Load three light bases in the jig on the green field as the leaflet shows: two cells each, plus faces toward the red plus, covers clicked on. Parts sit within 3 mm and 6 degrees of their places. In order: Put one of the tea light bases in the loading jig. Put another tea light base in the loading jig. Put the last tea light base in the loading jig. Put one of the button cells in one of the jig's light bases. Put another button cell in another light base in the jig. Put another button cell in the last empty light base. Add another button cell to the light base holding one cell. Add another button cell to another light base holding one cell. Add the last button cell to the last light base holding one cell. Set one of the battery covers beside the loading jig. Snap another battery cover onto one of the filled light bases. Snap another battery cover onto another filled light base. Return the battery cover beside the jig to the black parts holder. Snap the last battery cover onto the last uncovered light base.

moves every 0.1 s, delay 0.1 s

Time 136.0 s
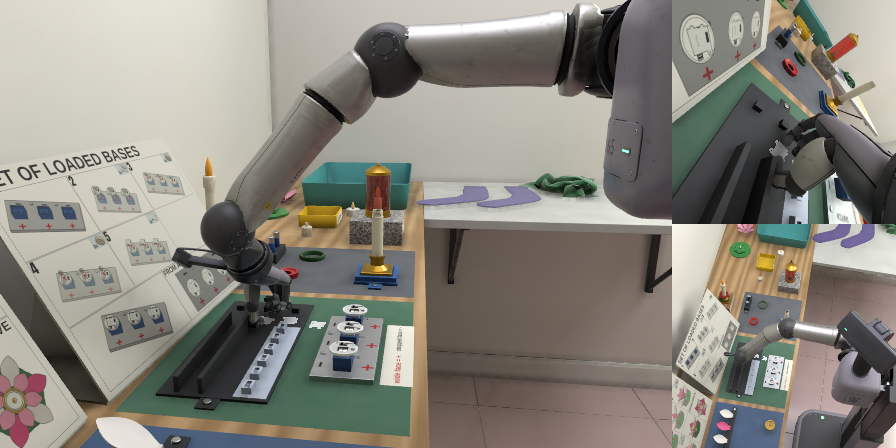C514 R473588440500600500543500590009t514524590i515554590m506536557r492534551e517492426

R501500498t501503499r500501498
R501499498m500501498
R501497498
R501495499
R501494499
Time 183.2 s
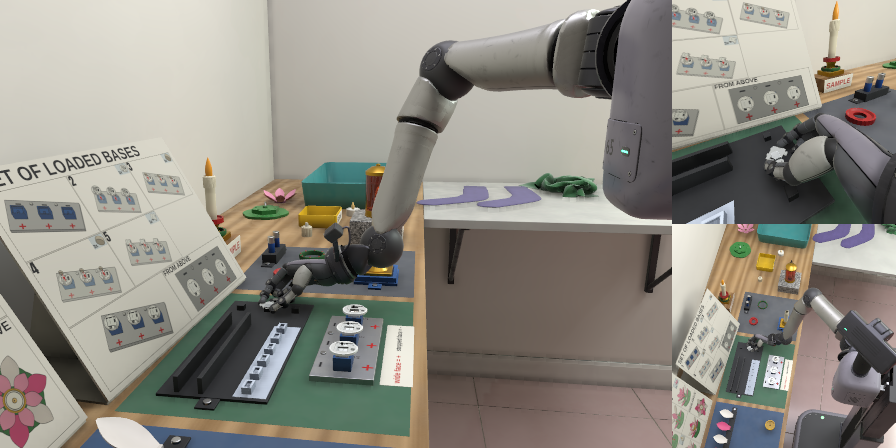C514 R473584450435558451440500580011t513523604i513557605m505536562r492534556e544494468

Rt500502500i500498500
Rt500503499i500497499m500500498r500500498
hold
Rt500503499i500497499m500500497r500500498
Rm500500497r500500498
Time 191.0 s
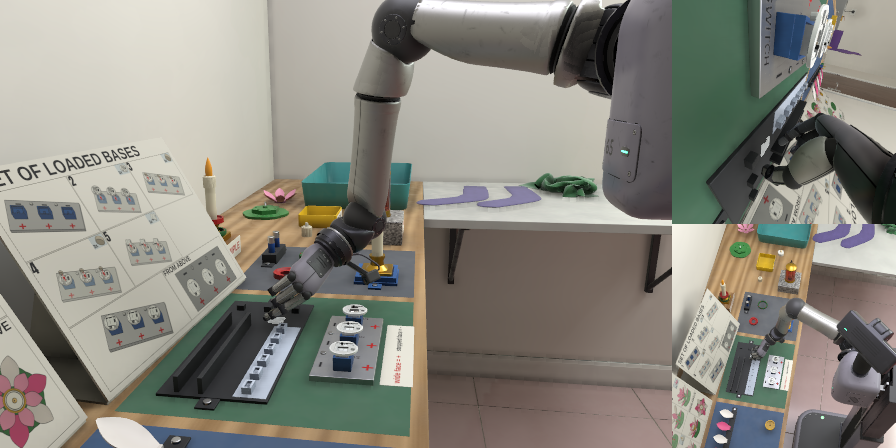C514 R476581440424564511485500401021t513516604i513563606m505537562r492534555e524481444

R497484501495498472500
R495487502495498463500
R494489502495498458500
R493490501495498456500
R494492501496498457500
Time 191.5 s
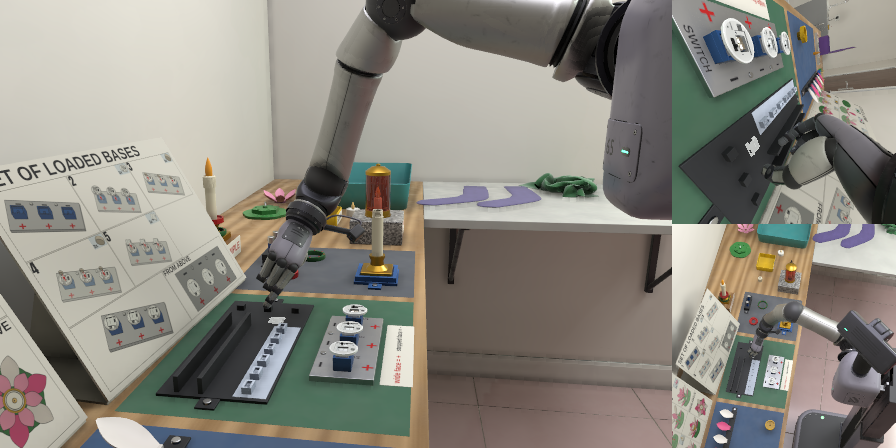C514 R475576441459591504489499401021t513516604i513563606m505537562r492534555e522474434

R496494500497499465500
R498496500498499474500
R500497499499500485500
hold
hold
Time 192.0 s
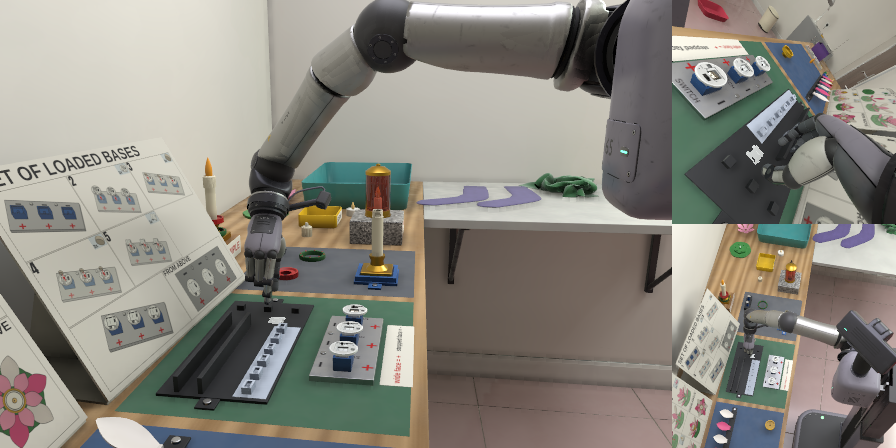C514 R475575441500600500491500400021t513516604i513563606m505537562r492534555e518484428

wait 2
Rt500499501i500501500
Rt500493502i500508501
Rt500484501i500517500
Rt500478499i500522499
Rt500480497i500518497
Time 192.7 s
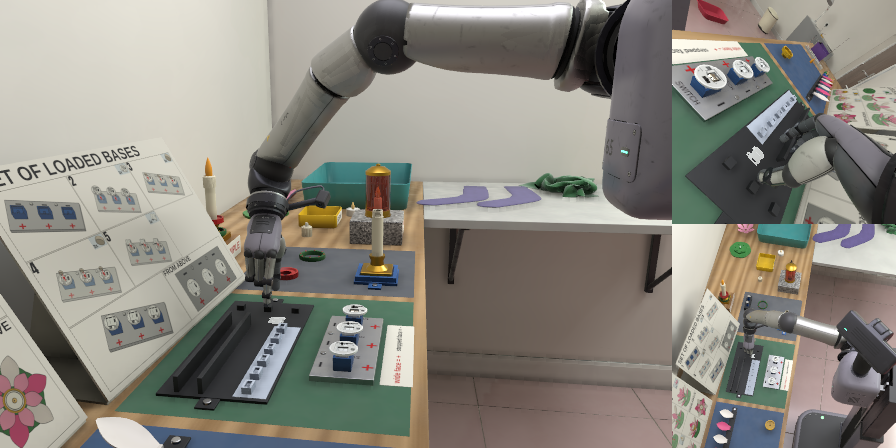C514 R475575441501600500491500400037t513506606i513574606m505537562r492534555e518485428

hold
hold
hold
Rt500499500i500504499
hold
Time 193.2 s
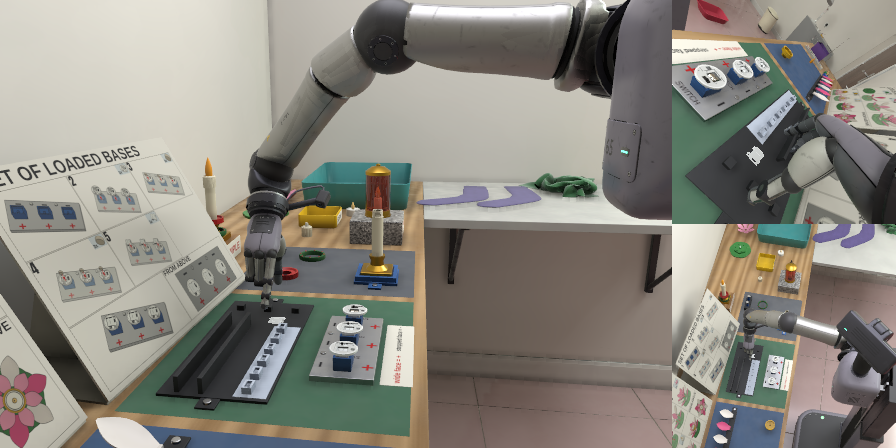C514 R475575441501600500491500400058t513490603i513585605m505537562r492534555e518485428

hold
R501500499t500505501i500496501
R501501499t500511499i500489497
R500503499t500515494i500488493
R500505499t500514488i500490489
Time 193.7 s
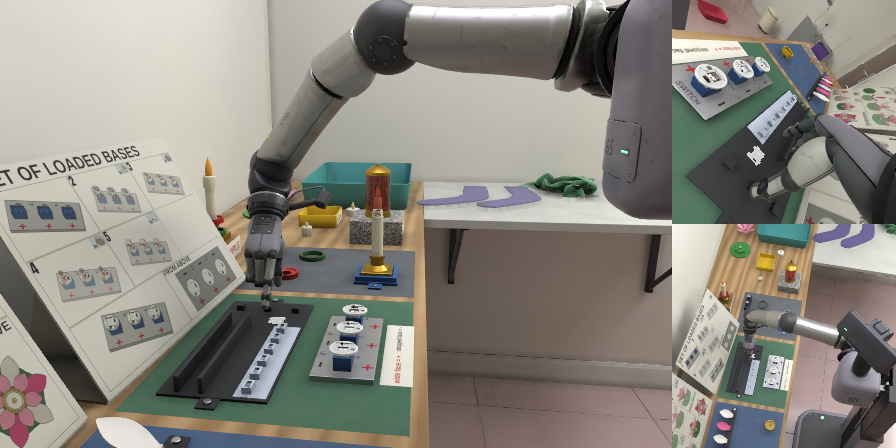C514 R475575441501600500491500400048t513497604i512579605m505537562r492534555e518485428

R500507499t500510488i500491488
R501508499t501510492i501490493
R501509499t501510496i501490496
R501509499t500505500i500500499
R501509499t500503499i500498499m500500498r500500499
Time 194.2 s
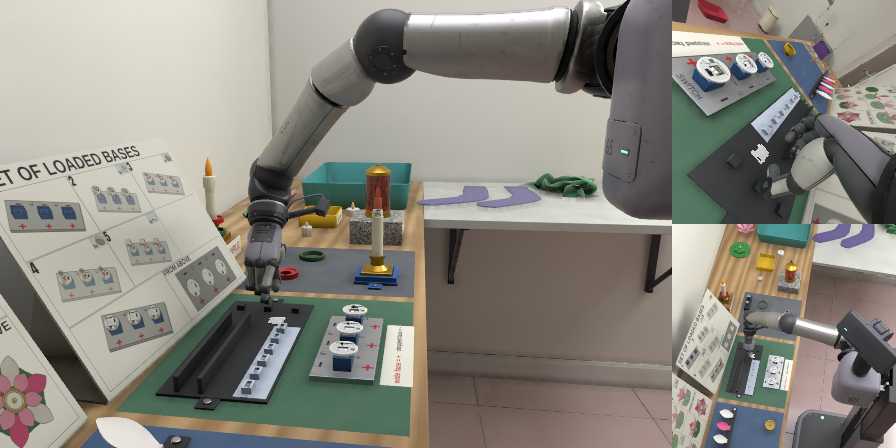C514 R475579441501600500491500400022t514515591i513563591m505537562r492534555e518488428

R501509499t500502500i500496500m499500500r500500501
R501509499m500500501r500500501
R501507499t500502500m500500501
R501505499t500499500i500499500r500500499
R501503499t500501499i500498499m500500498r500500498
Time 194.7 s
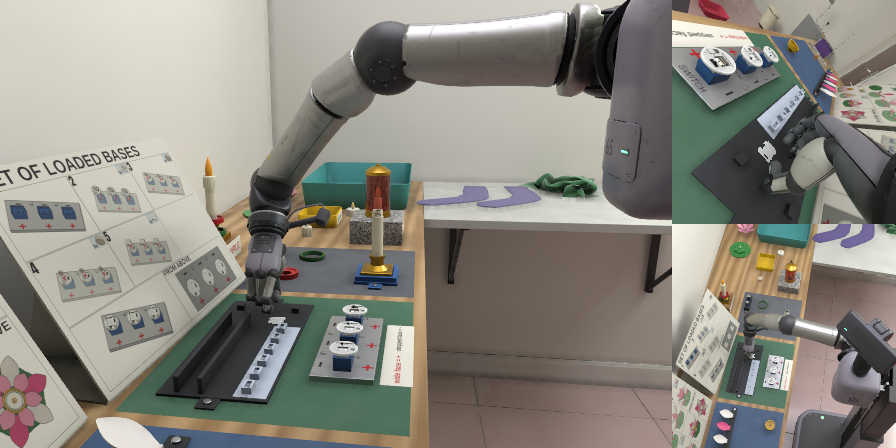C514 R475583441501600500491500400017t513518591i514559591m505537562r492534556e518491429

Rt500499500i500499500m500499500r500500499
Rt500502500i500498500m500500499r500500499
Ri500501501m500500501r500500501
Ri500501500
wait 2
R501500499500501500500
R501502498500502501500
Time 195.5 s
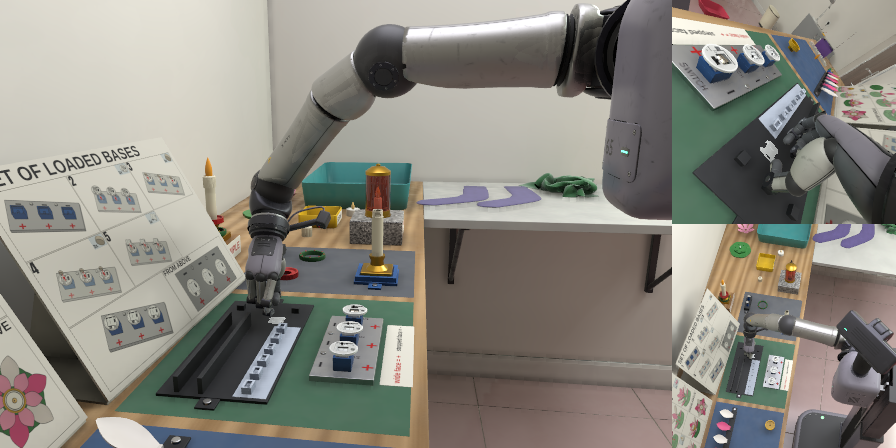C514 R475583441501600500490500400015t513520590i514559591m505537562r492534555e518492429

R502504497500504501500
R503505497500504501500
R503505497500504500500
R502505497500503500500
R501505498
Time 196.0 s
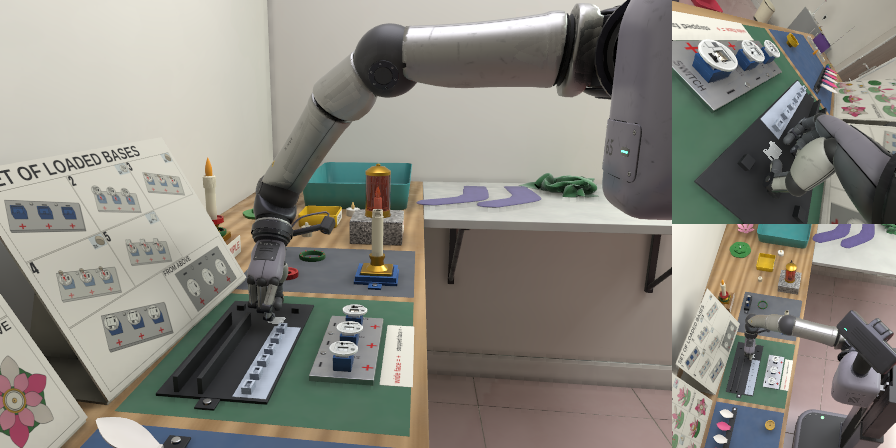C514 R476585440500600500486500401015t513520590i514559591m505537562r492534555e518492429

R501506498
R501505499
R501504499
hold
hold
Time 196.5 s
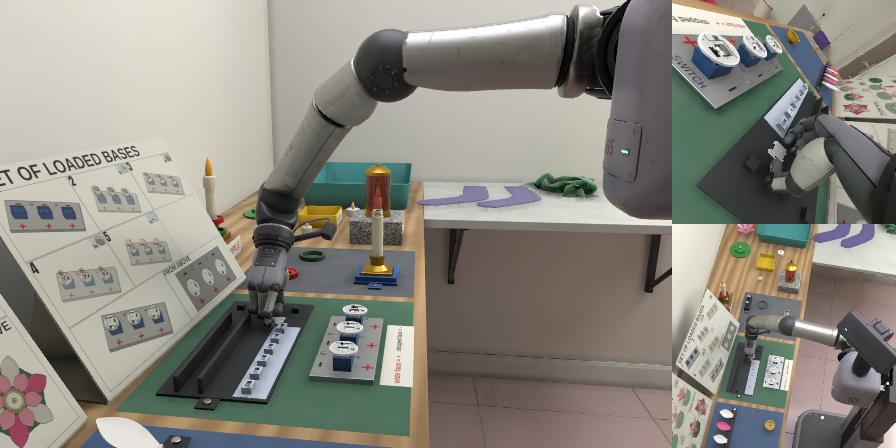C514 R476588440500600500484500401015t513520590i514559591m505537562r492534555e518494429

hold
Rt501505500i500496501
hold
Ri501496500
Rt500500499i500499500
Rt500502499i500497499m500500498r500500498
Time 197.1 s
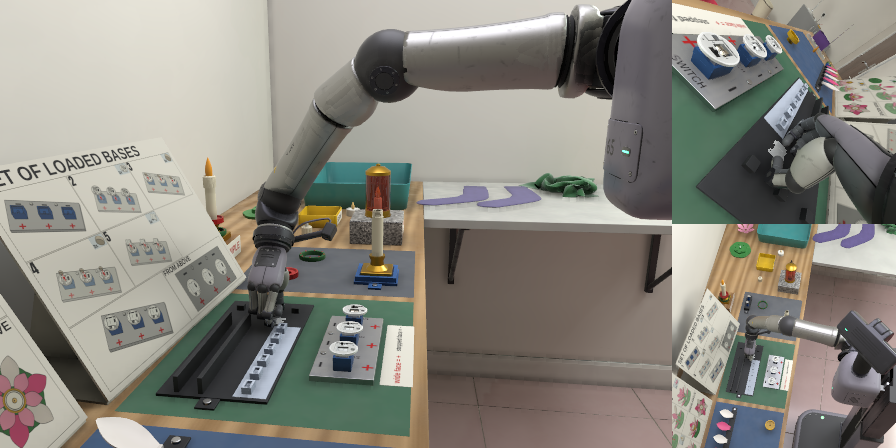C514 R476588440500600499484499401009t514524590i515555591m505537562r492534555e518494429

Ri500497499m500500497
Rr500500497
Rt501503499i501497499m500500497
Rm500500497r500500498
Rr500500498
Rt500503499m500500497r500500498
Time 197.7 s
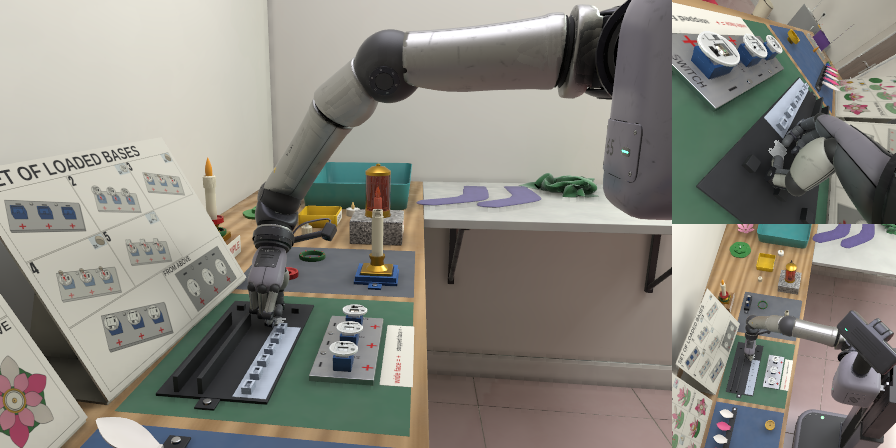C514 R476588440500600500484500401009t515524590i515555591m505537558r492534552e518494429

Rr500500498
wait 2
R501499500m500501499r500501499
R501498500
R501496500
R500494499t500502500i500498500r500501499
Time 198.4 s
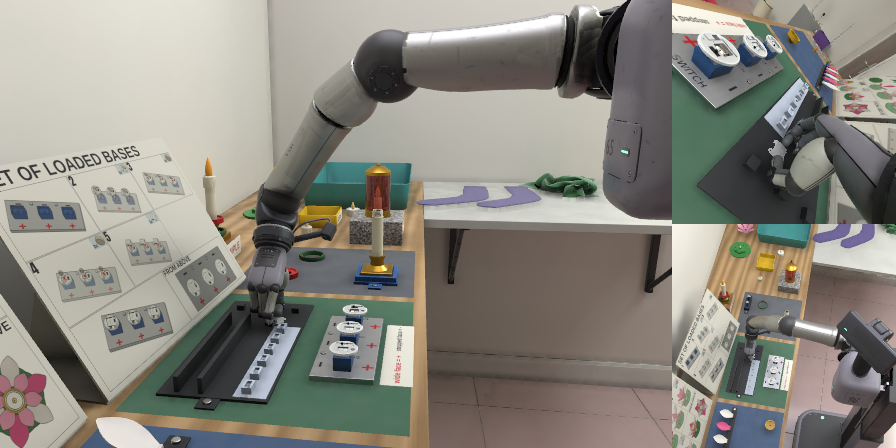C514 R476588440500600500484500401009t515525590i515555591m505537554r492534549e518494429

R500493498m500500501r500501500
R500494498m500499502r500500501
R501496499t500502499
Rr500500502
hold
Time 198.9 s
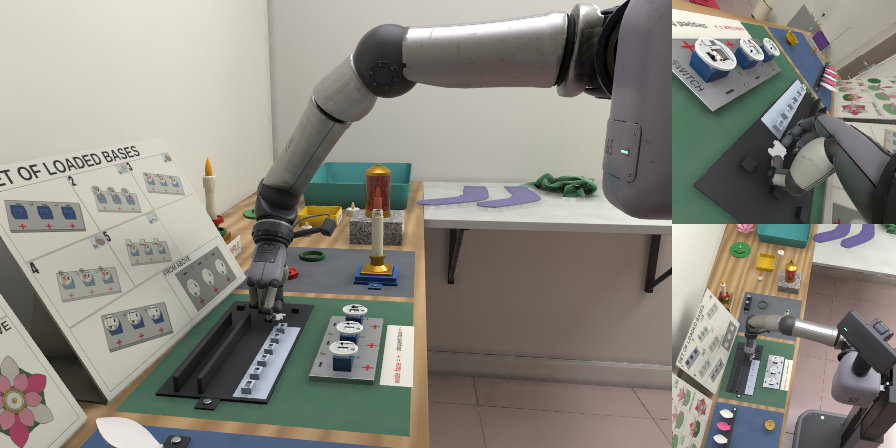C514 R476586440500600500484500401008t515525591i515554591m505537556r492535549e518492429

hold
R500497499
R501494499
R501490499
R503487498
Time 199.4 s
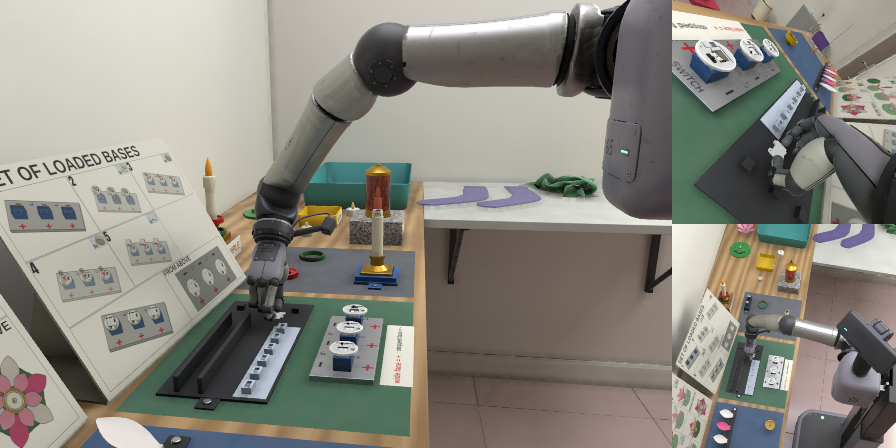C514 R476585440500600500484500401008t514525590i515554591m505537556r491535551e518491429

R508484497
R514484496
R522485494
R528488492
R533491490e504472495
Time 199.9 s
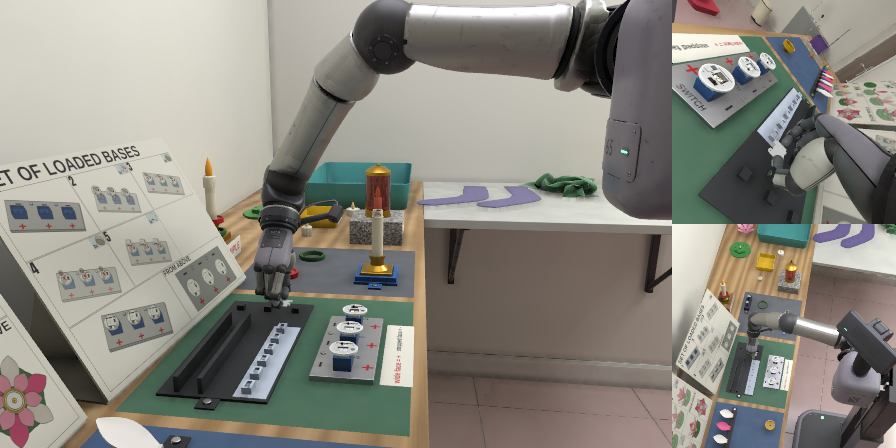C514 R480580439500600500484500401008t514525590i515554591m505537556r491535551e518484427

R534495490
R533497490i500497499m500500501
R531499491t500503499
R524499493i500496499m500501500r500500499
R517499495t500504499m500501499
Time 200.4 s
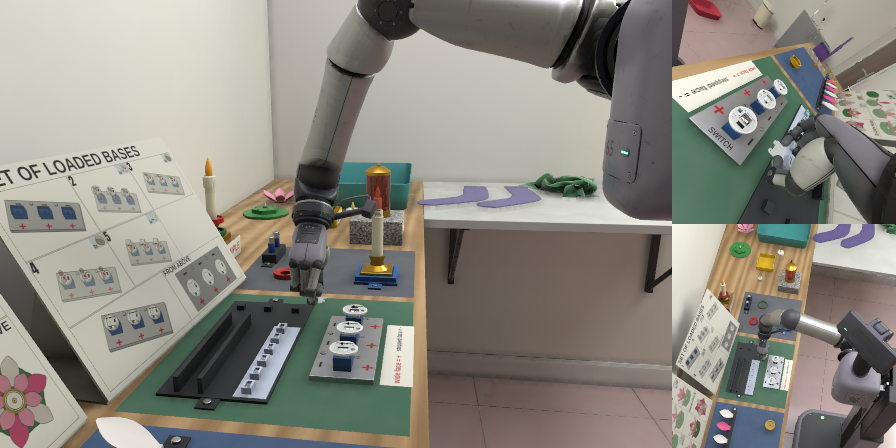C514 R493577436500600500484500401008t514524590i515554591m505537557r491535551e519474425

R509499497t500502499i500497499m500500499
hold
R502500498m500500501
Ri500498499m500500501r500499501
hold
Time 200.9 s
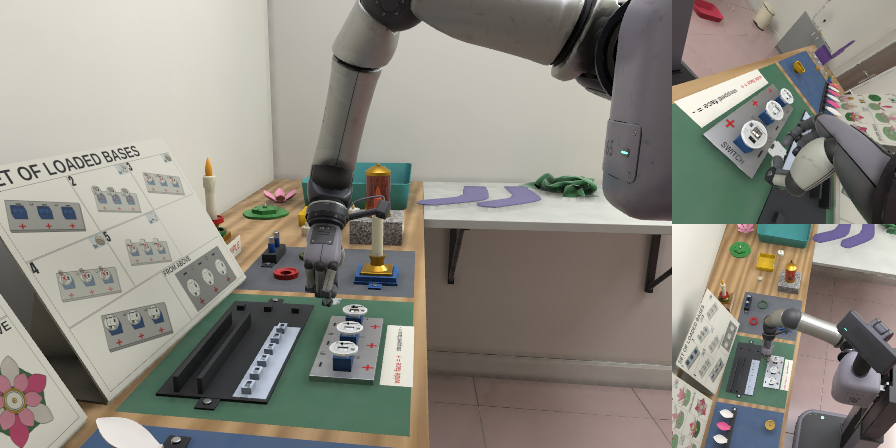C514 R497577435500600500484500401009t514524590i515554592m505537556r491535550e520472425

Ri500499499m500500501
Rt500501499m500500502r500500501
hold
Rt500502499i500497499
hold
R502499499m500500499
R505499499
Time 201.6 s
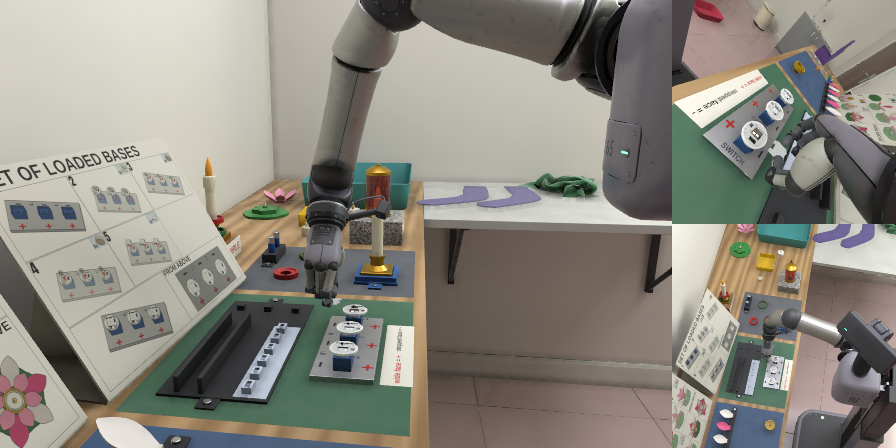C514 R498577435500600500484500401009t514524590i515554592m505537559r491534551e520472425

R510500498
R514500497
R518501496
R519501496
R517501496
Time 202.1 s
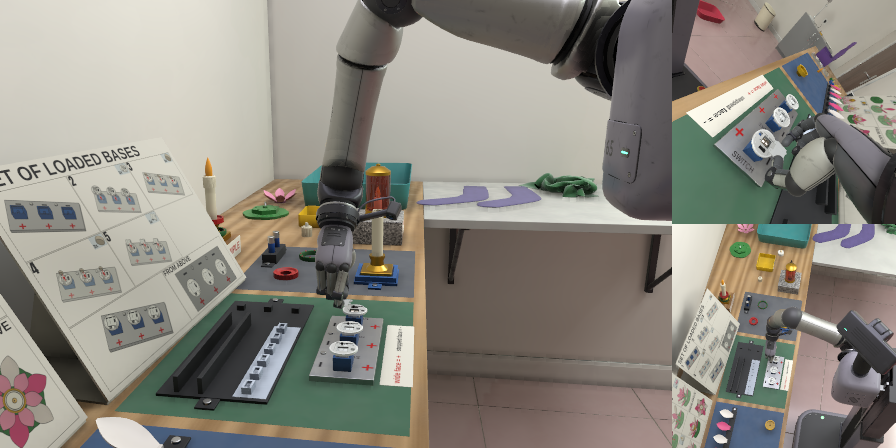C514 R502578434500600500484500401009t514524590i515554592m505537558r491534551e520471425

R512500497
R507500498
R503501499
R501502499
R501502499
